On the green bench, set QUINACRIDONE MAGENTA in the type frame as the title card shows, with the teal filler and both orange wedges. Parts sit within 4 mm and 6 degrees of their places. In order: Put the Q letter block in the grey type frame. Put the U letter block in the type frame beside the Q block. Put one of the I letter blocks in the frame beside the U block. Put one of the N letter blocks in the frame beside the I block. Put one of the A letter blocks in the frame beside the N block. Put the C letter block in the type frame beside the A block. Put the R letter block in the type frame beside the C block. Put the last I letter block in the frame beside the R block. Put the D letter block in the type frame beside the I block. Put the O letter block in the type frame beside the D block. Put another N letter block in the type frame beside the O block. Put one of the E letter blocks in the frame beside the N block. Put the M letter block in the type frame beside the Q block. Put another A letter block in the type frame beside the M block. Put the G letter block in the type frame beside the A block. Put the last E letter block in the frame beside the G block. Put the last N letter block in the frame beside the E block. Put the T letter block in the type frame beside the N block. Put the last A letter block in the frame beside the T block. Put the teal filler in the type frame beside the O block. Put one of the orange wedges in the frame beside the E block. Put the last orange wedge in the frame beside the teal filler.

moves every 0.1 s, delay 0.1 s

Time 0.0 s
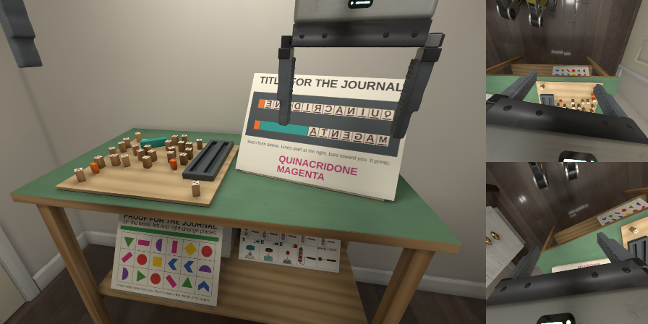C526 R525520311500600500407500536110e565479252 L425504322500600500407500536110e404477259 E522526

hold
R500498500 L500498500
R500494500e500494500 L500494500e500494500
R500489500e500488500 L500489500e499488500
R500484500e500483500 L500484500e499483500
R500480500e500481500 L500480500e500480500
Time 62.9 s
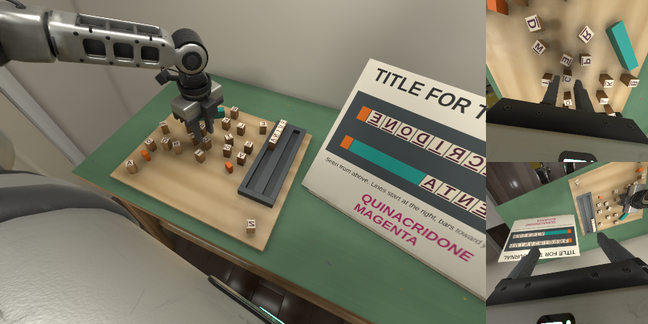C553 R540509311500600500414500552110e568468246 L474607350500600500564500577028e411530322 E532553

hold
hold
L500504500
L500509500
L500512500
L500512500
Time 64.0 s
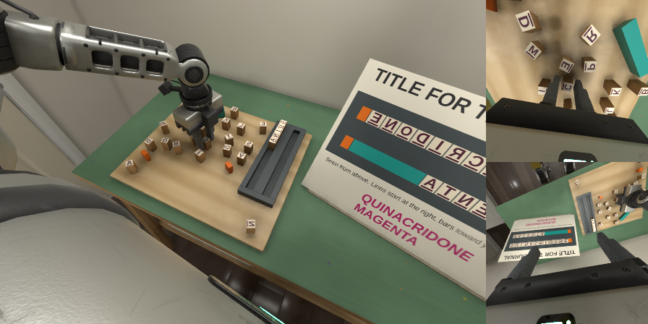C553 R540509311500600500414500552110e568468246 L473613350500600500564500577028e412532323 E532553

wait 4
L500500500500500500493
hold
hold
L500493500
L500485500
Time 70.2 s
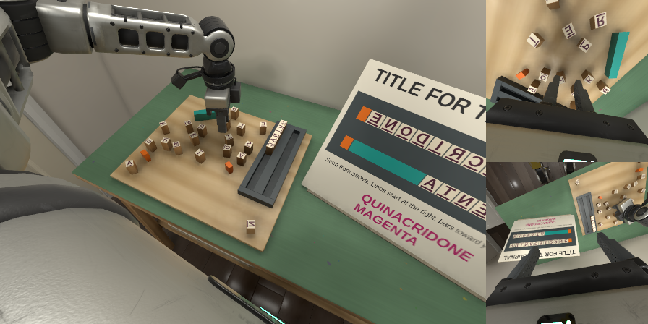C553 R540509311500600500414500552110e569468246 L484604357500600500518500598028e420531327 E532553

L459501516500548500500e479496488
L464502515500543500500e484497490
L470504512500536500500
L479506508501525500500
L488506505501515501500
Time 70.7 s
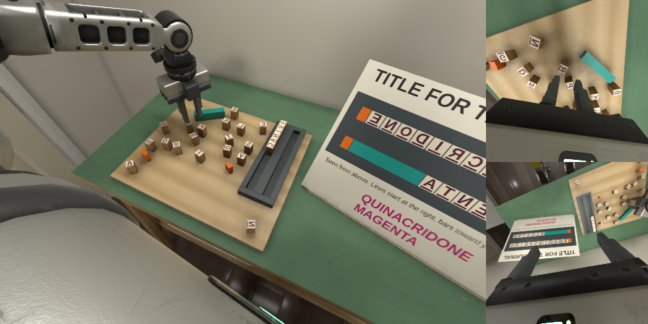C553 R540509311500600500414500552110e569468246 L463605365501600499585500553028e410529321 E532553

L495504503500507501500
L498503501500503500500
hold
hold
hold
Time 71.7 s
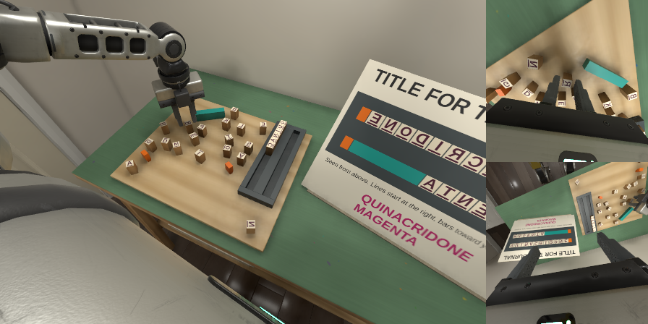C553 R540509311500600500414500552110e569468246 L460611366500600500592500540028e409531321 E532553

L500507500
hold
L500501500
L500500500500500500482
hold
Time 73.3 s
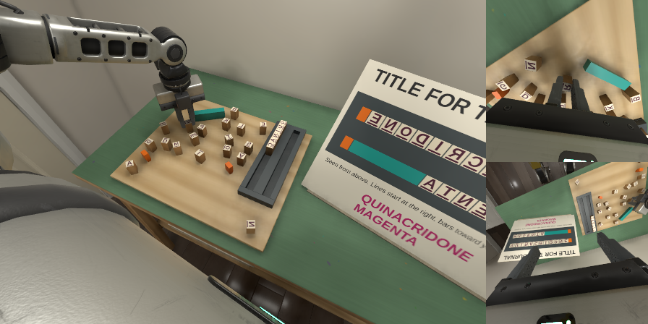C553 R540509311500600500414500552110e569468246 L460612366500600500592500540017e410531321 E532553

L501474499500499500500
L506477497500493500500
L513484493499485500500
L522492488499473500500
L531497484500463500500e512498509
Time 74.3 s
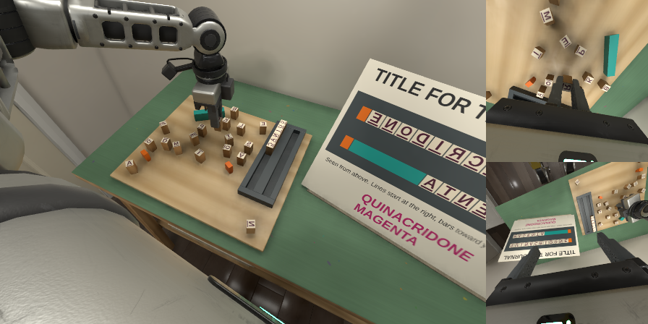C553 R540509311500600500414500552110e569468246 L484600354500600500513500599017e418528326 E532553

L540500479500450499500e529500512
L540500479500450500500
L539500480500452500500
L534502482500457500500
L528504485500464500500
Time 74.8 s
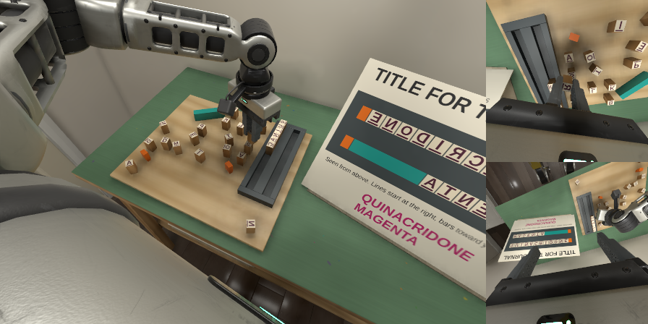C553 R540509311500600500414500552110e568468246 L506600342500600500429500571017e434530333 E532553

L519506490500475499500
L512507494500485499500
L506511499
L503516502500498500500
L501513503
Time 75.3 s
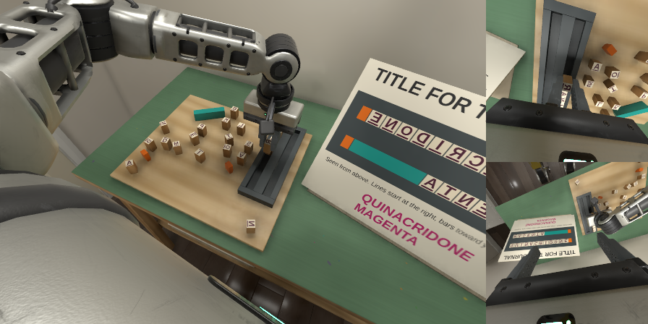C553 R540509311500600500414500552110e568468246 L514605339500600500410500544017e443533334 E532553

L501506502
L500502501
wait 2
L500501500
L500502500
L500504500
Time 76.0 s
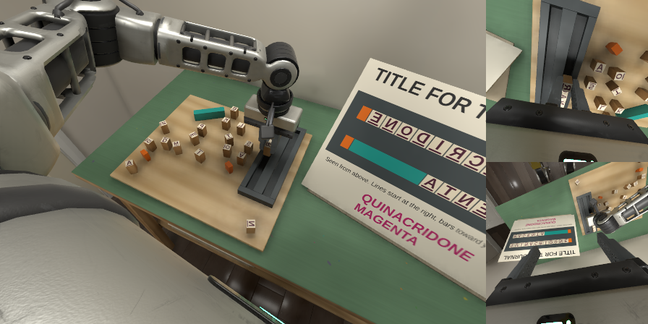C553 R540509311500600500414500552110e568468246 L514607340500600500410500543017e444535334 E532553

L500504500
L500504500
L500505501
L500506501
L500506501e501500500
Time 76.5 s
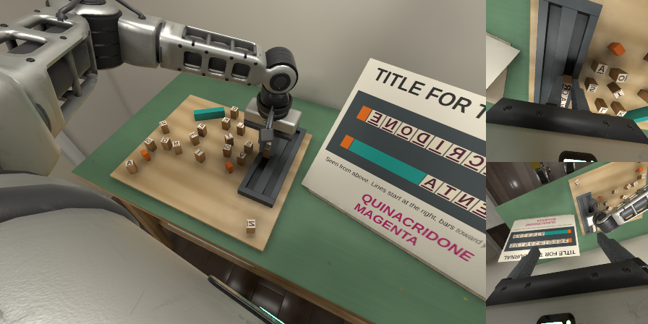C553 R540509311500600500414500552110e568468246 L514610340500600500410500543017e444536334 E532553

L500505501e501500500
L500503500e501500500
L500501500
hold
hold
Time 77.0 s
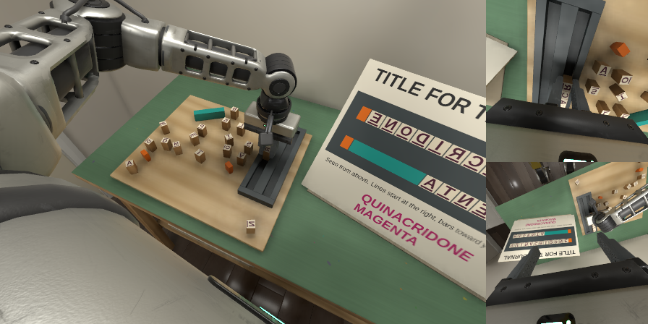C553 R540509311500600500414500552110e569468246 L514612340500600500410500543017e445537334 E532553

L500500500500500500511
hold
hold
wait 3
L500491500
L499483500500499500500
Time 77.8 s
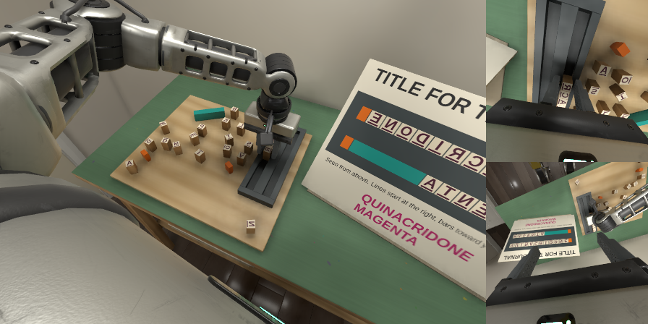C553 R540509311500600500414500552110e569468246 L514612340500600500410500543028e445537334 E532553

L493480500500494500500
L486483499500486500500
L474491500500476500500
L465497500500467500500
L458500499500461500500e460497489
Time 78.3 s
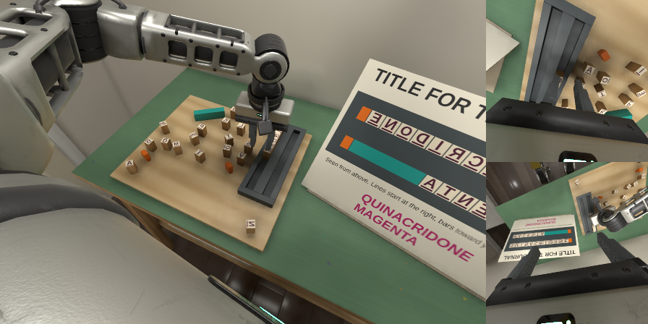C553 R540509311500600500414500552110e568468246 L507604340500600501403500523028e437533333 E532553

L455500498500458500500e459494486
L454500499499457500500
L455501499499458500500
L459503499500463500500
L466504499500469501500
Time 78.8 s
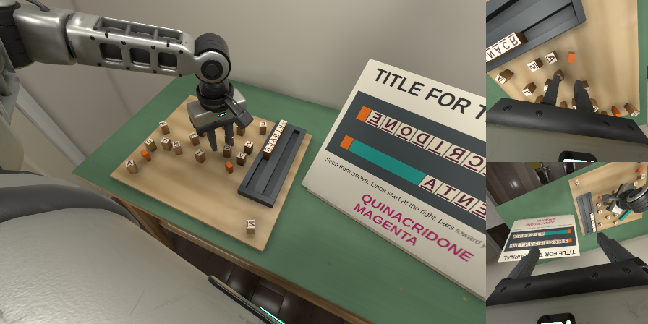C553 R540509311500600500414500552110e569468246 L483604339500600500415500448028e415531324 E532553

L478505499500478501500
L487506500500487500500
L493505500500494500500
L497503500
hold
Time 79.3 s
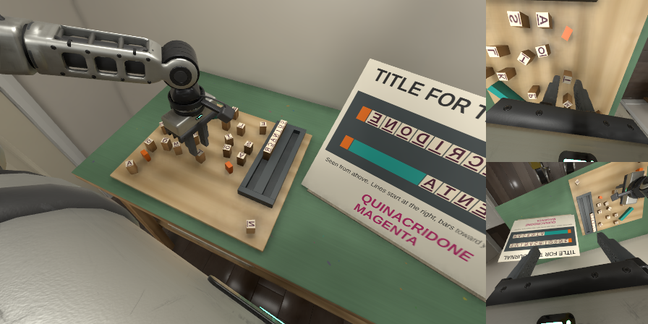C553 R540509311500600500414500552110e569468246 L472607339500600500439500420028e406531318 E532553

L500501500500500500500
hold
L500500500
hold
L500504500
L500509500
L500512500
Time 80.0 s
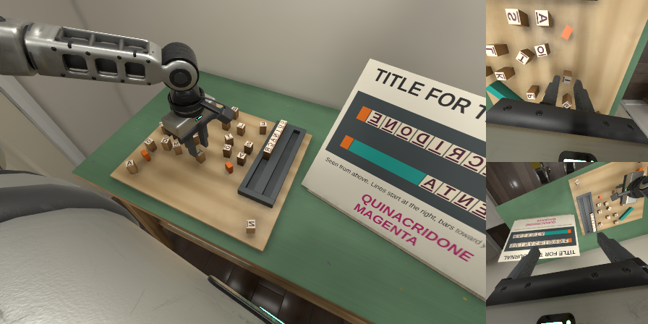C553 R540509311500600500414500552110e569468246 L471608339500600500440500420028e406532318 E532553

L500512500
L500510500
L500507500
L500503500
hold
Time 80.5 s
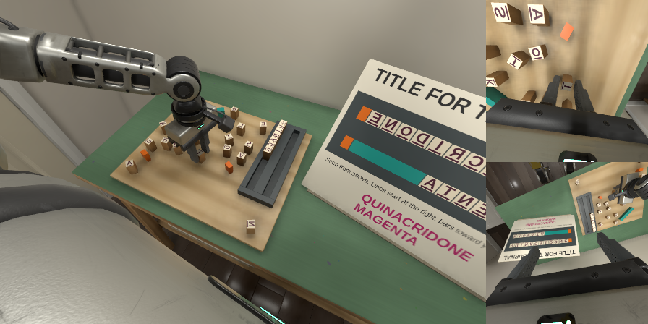C553 R540509311500600500414500552110e569468246 L472613339500600500440500420028e407533319 E532553

L500500500500500500482
hold
hold
hold
L500500500500500500493
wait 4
L500493500
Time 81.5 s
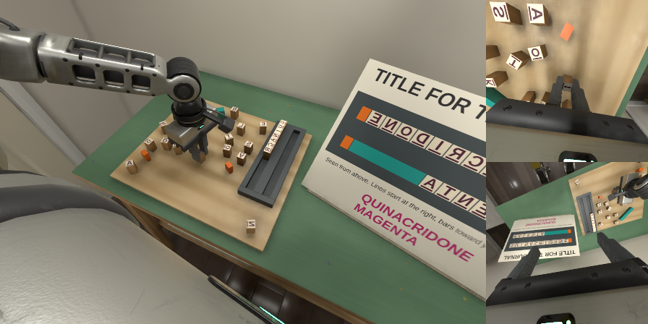C553 R540509311500600500414500552110e569468246 L472613339500600500440500420017e407533319 E532553

L500485500
L500477500
L501474500499501500500
L507477499499506500500
L514484498500513500500e510495508
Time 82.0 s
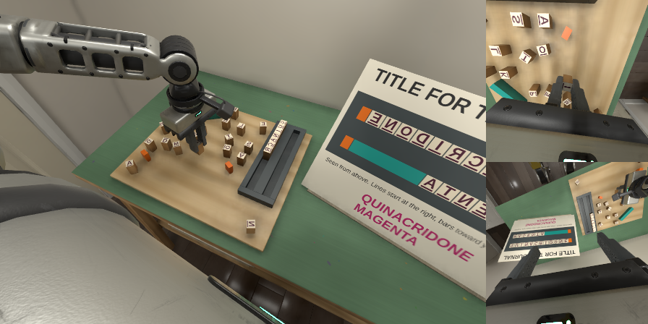C553 R540509311500600500414500552110e569468246 L472603339500600500438500421017e405531318 E532553

L525492497500524500500e518498514
L534497497500533500500e528502519
L539500496500539500500e535502521
L542500495500542500500e537501520
L543500495500543500500e540502518
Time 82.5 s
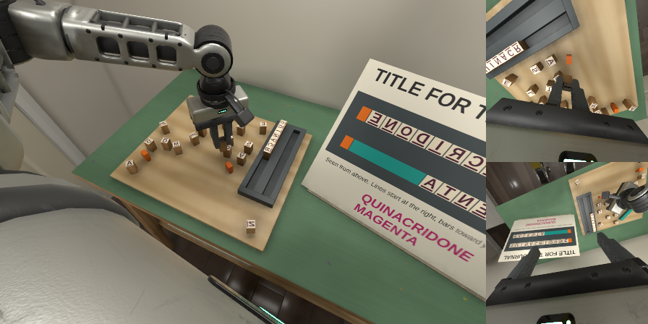C553 R540509311500600500414500552110e569468246 L489600337500600500405500467017e417530326 E532553

L543500495500543499500e540502515
L538502495500538499500
L532504496500531500500
L522505498500522500500
L513507499500513499500
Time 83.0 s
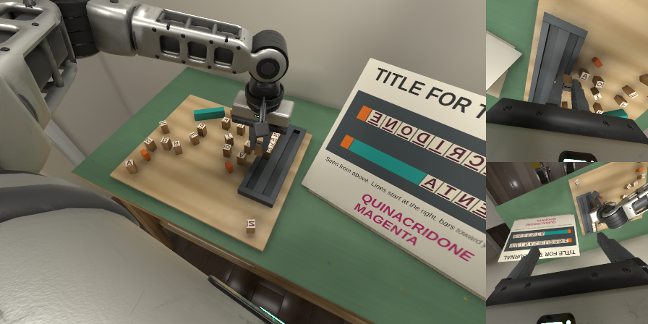C553 R540509311500600500414500552110e568468246 L509601334499600500407499536017e437532333 E532553

L506512501500506499500
L502516503
L501513502
L501507502
hold
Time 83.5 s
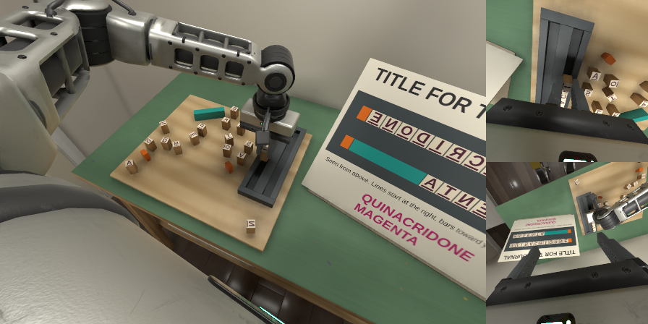C553 R540509311500600500414500552110e568468246 L512607335500600500410500544017e442535334 E532553

hold
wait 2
L500502500
L500503500
L500504500
L500505500
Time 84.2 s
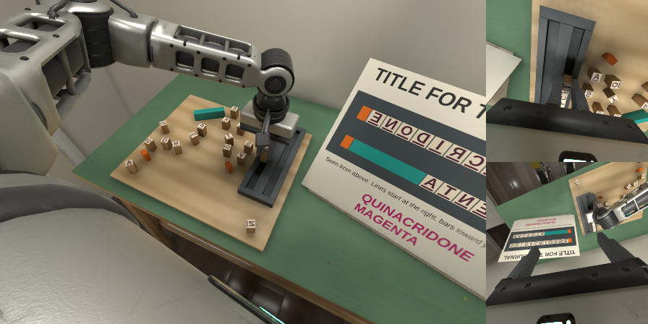C553 R540509311500600500414500552110e568468246 L512608335500600500410500543017e442535334 E532553

L500506500
L501505501
L501505501
L500505501
L500504500
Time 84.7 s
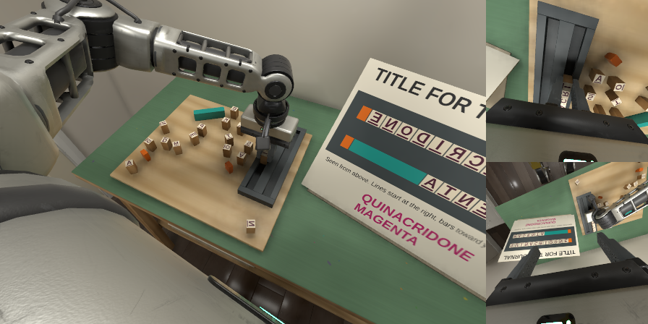C553 R540509311500600500414500552110e568468246 L512611336500600500410500543017e442537334 E532553

hold
hold
L500500500500500500511
hold
hold
hold
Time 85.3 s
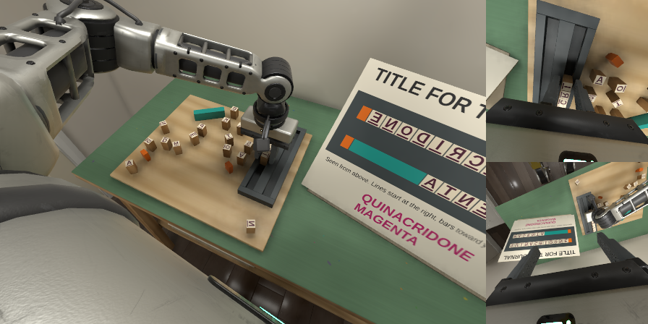C553 R540509311500600500414500552110e568468246 L512612336500600500410500543028e443537334 E532553

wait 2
L500491500
L498483501500499500500
L491481502500493500500e490488500
L482484504500486500500
L469490507500475500500
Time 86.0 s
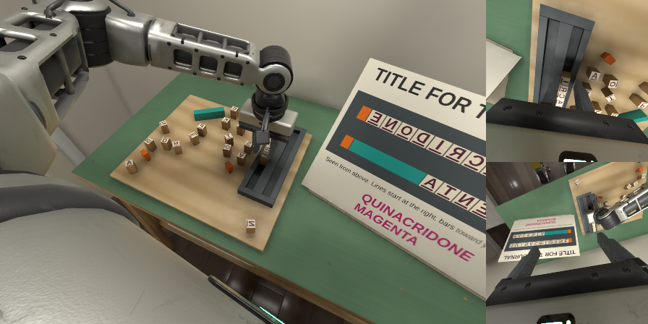C553 R540509311500600500414500552110e568468246 L510606336500600500408500539028e440534334 E532553

L457497509500465500500
L449500510500459500500
L446500511500456500500
L444500512500455500500
L444501512500455501500e458493474
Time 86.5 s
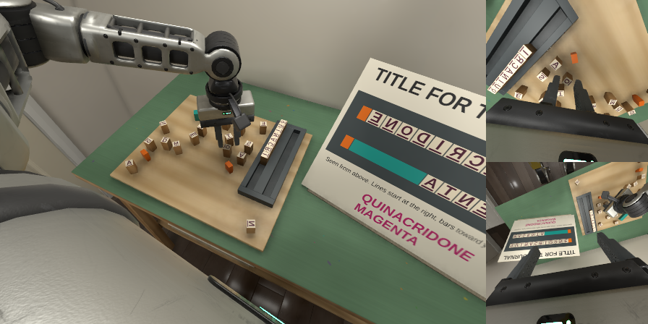C553 R540509311500600500414500552110e568468246 L487603341501600500403501474028e418532326 E532553

L444500512500454501500e463491473
L446500512500455500500
L451502511500461500500
L459504509499467500500
L473506506500477500500
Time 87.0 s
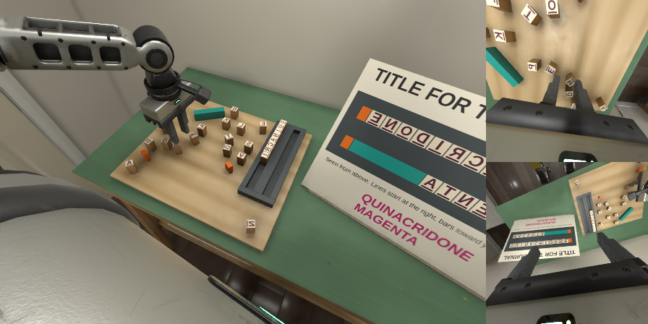C553 R540509311500600500414500552110e569468246 L457604347500600500454500411028e398529311 E532553

L484507503500487501500
L492505502500494501500
L496502501500498500500
hold
L500501500500500500500
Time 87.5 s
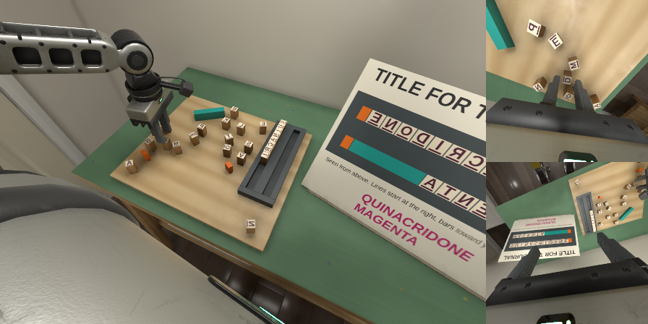C553 R540509311500600500414500552110e568468246 L448607349500600500478500402028e394528307 E532553

hold
hold
L500504500
L500508500
L500511500
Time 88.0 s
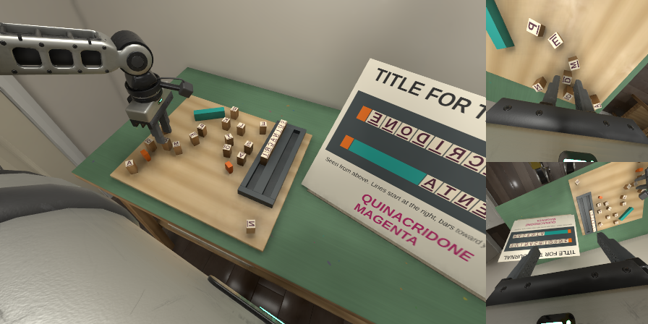C553 R540509311500600500414500552110e568468246 L448607349500600500478500402028e395528307 E532553

L500512500
L500510500
L500507500
L500504500
hold
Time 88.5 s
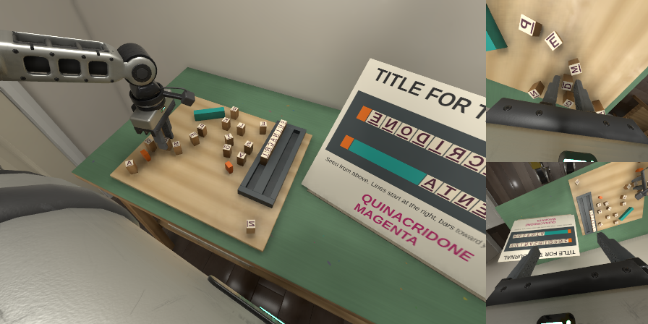C553 R540509311500600500414500552110e568468246 L448613349500600500478500402028e396529309 E532553

hold
L500499500500500500482
hold
hold
hold
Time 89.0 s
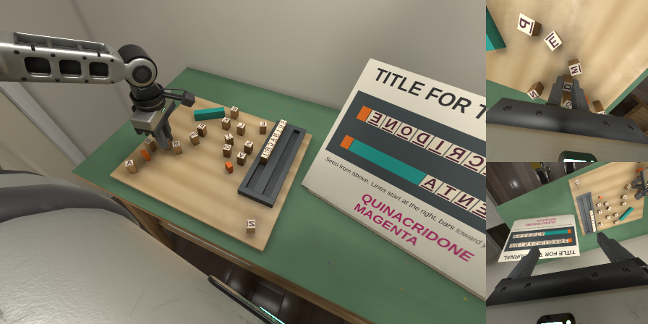C553 R540509311500600500414500552110e568468246 L448613349500600500478500402017e396529309 E532553

L500500500500500500493
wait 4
L500493500
L500485500
L500477500
L502474499500501500500
L508477498500507500500
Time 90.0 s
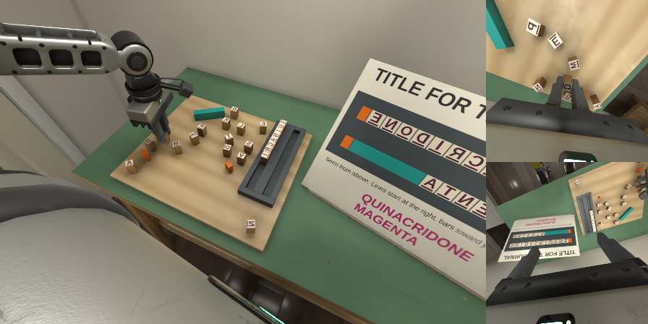C553 R540509311500600500414500552110e568468246 L448606349500600500478500403017e395528307 E532553

L517483495500514500500
L530492491500525500500
L542498487500535500500
L549500484500541501500e527502528
L553500484500544500500
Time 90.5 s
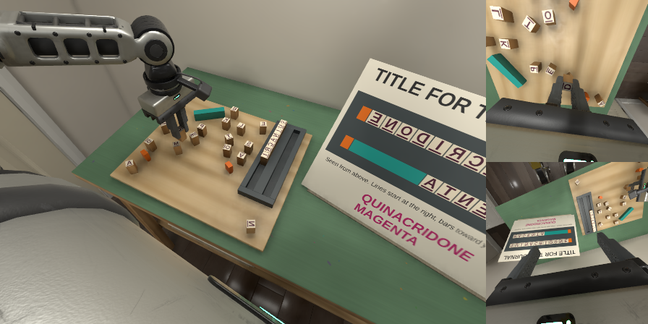C553 R540509311500600500414500552110e568468246 L464600344500600500438500422017e399529312 E532553

L554500484500546500500
L554501482499546500500
L554500483499545499500
L553500484500544499500
L547502485500540499500e544500517
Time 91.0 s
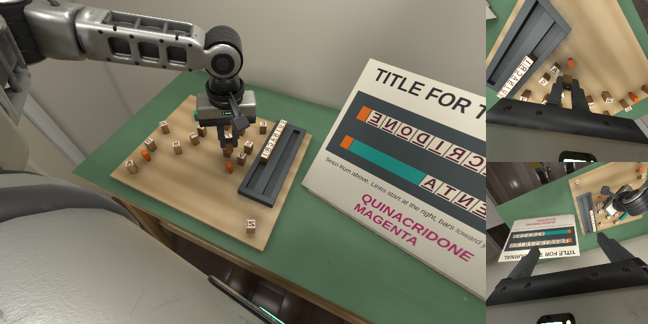C553 R540509311500600500414500552110e568468246 L493600335500600500400500498017e420531327 E532553

L539504487500533500500e537501512
L526505492500523500500e527502507
L516507495500513499500e516504503
L508512499500506499500
L503516502
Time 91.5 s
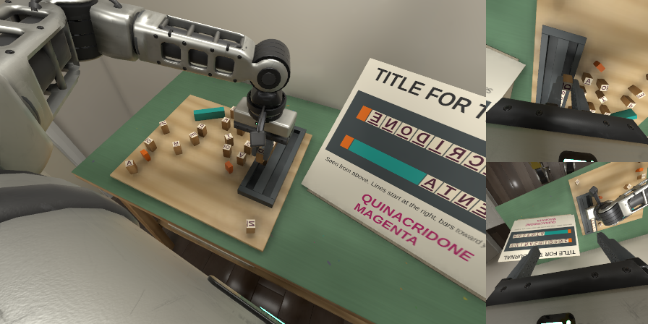C553 R540509311500600500414500552110e568468246 L509603330500600500410500543017e438533333 E532553

L501513503
L501506502
L500502501
hold
hold
hold
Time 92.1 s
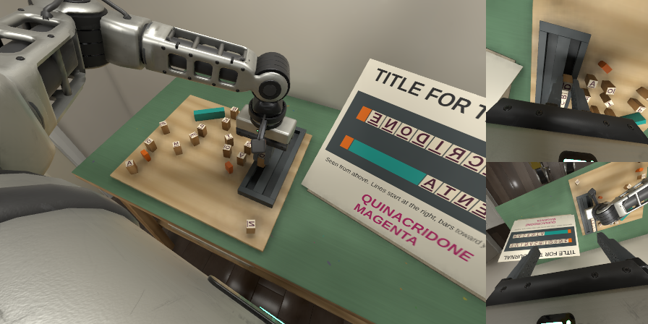C553 R540509311500600500414500552110e569468246 L510607331500600500410500544017e440535333 E532553

hold
L500502501
L500503501
L500504500
L500505500
L500506500
L501506500
